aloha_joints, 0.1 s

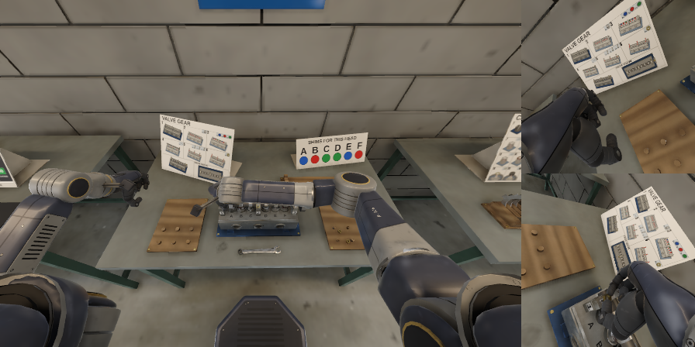R joints -1 66 -91 81 37 -61 55, 461 155 160, 0 0 -100, 80 60 0, 2, tips 18 35 106, 18 58 108, 7 45 63, -10 43 56, -22 41 51. L joints 93 63 -81 106 60 -68 10, 447 403 242, 0 0 -100, -100 -1 0, 20, tips 17 -22 106, 17 -72 108, 6 -43 74, -10 -40 66, -22 -39 60. Torso joints 683. Base. Head 0 49. Camera 112 2 741, 66 0 -75, 0 -100 0
[1.618, 1.107, -1.420, 1.856, 1.050, -1.185, 0.166, 0.21, 0.017, -0.022, 0.106, 0.017, -0.072, 0.108, 0.006, -0.043, 0.074, -0.010, -0.040, 0.066, -0.022, -0.039, 0.060, -0.015, 1.160, -1.588, 1.408, 0.647, -1.068, 0.958, 0.02, 0.018, 0.035, 0.106, 0.018, 0.058, 0.108, 0.007, 0.045, 0.063, -0.010, 0.043, 0.056, -0.022, 0.041, 0.051, 0.683, 0.000, 0.000, 0.000, 0.001, 0.851]

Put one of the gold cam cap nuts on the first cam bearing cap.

[1.618, 1.107, -1.421, 1.855, 1.050, -1.185, 0.167, 0.22, 0.017, -0.022, 0.106, 0.017, -0.072, 0.108, 0.006, -0.043, 0.074, -0.010, -0.040, 0.066, -0.022, -0.039, 0.060, -0.011, 1.144, -1.595, 1.408, 0.630, -1.059, 0.965, 0.00, 0.018, 0.041, 0.104, 0.019, 0.053, 0.105, 0.007, 0.045, 0.063, -0.010, 0.043, 0.055, -0.021, 0.041, 0.052, 0.683, 0.000, 0.000, 0.000, 0.001, 0.851]
